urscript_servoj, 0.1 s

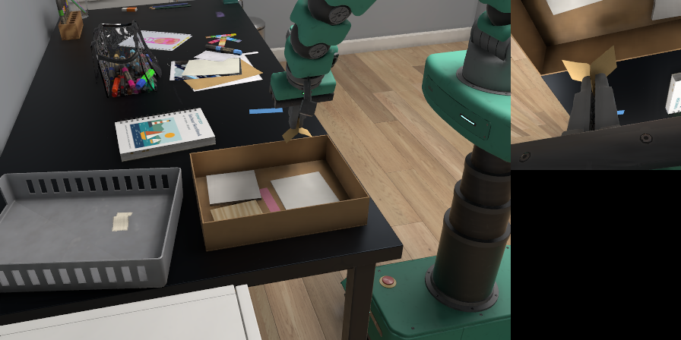R joints 1 9 -28 26 34 17 91, 500 36 854, 1 -38 -92, 100 4 0, 2. Torso joints 260. Camera 741 902 1326, -15 -82 -55, -98 20 -4
servoj([0.0179, 0.1617, -0.4810, 0.4488, 0.5927, 0.3047, 1.5842])
rq_move(251)
set_torso([0.260])

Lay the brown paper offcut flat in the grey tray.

servoj([-0.0269, 0.1573, -0.4419, 0.4705, 0.5950, 0.2591, 1.5121])
rq_move(255)
